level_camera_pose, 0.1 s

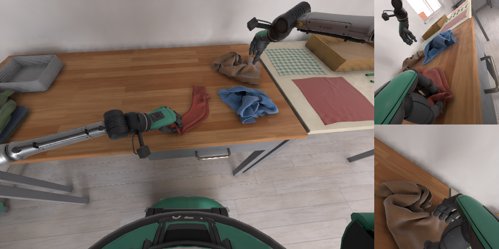R 298 347 593, 1 100 8, 7 -9 99, 50, tips 15 15 125, 21 79 125, 4 79 125, -13 80 122, -28 82 110. L -46 453 276, 25 95 19, -78 32 -53, 1, tips 16 -42 122, 21 -59 125, 4 -58 124, -13 -55 122, -28 -57 109. Base. Head 0 49. Camera 1267, 0 84 55, 100 0 0
R575587398501600508507491599050t500500500i500500500m500500500r500500500l500500500 L489613319525595519422532447001t500500500i500500500m500500500r500500500l500500500 B500500500 E500500

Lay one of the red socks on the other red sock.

L489614319525595519422532446000t501491497i500509497m500503499r500502500l500502500 E499499
